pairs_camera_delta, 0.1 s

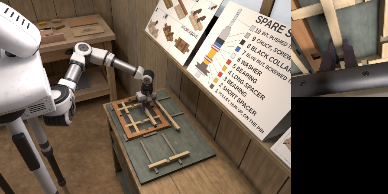R -1 69 1372, -6 79 61, -92 20 -34, 16. Base. Camera 1770, 0 -78 -63

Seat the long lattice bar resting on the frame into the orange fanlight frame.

position x=+1 y=+1 z=+2 rotation rx=-0.5 ry=+0.1 rz=-0.1 grip=-16 | base forward=+0 left=+0 turn_left=+0.0
